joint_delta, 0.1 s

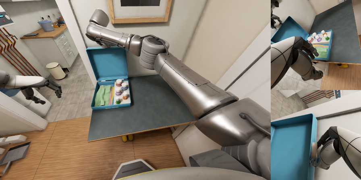R joints 96 12 -67 46 55 -59 -4, 888 66 369, 46 -37 -81, 62 79 -1, 18, tips 15 26 134, 17 73 134, 7 47 71, -11 45 63. L joints 68 104 -63 133 113 -46 -15, 490 338 284, 0 0 -100, -55 83 0, 48, tips 13 -19 134, 25 -83 135, 7 -83 135, -11 -83 131. Torso joints 782. Base. Head -12 46. Camera 135 -12 632, 68 -14 -72, -20 -98 0

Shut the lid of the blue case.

R490515500538482494524498t499501499i500497500m500501500r500500499 Lt500500500m500500500r500500500 B500500500
